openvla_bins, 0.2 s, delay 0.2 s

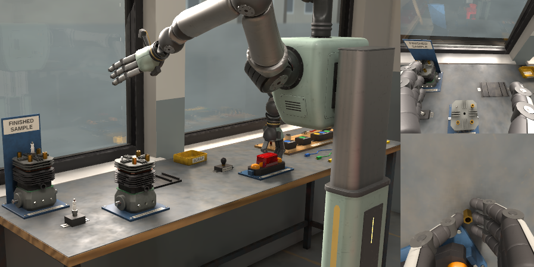R 326 110 2458, -2 97 22, 93 -7 37, 10, tips 0 -14 145, 23 13 146, 0 14 147, -23 11 146. L -212 -192 1741, -56 33 76, 77 -13 62, 126, tips 0 76 145, 23 -74 147, 0 -74 147, -23 -74 147. Base. Camera 661, 1 -98 -22

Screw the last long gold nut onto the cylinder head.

127 101 120 147 119 135 0 128 128 128 128 128 128 128 127 128 128 128 128 128 128 128 128 128 128 255 128 128 128 128 128 128 128 128 128 128 128 128 128 128 128
